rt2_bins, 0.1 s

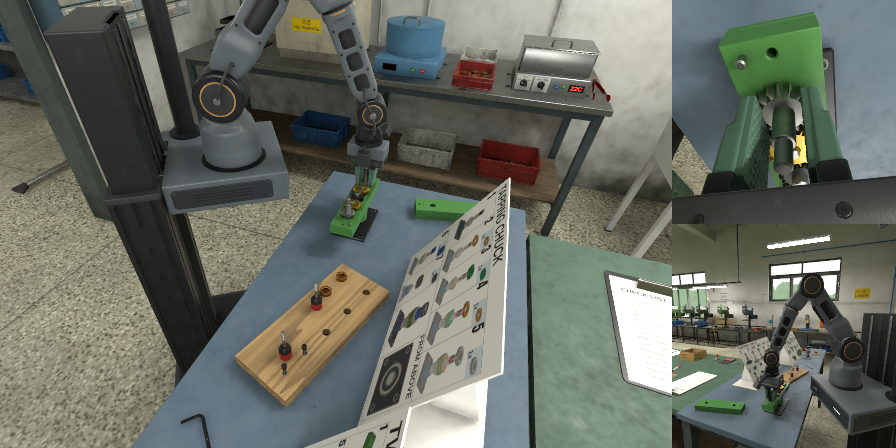R 388 -77 101, 0 0 -100, 81 -58 0, 24. Base. Camera 80 -898 645, 21 75 -63, 97 -26 1

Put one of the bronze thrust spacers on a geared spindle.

0 128 128 133 128 128 128 189 128 128 128
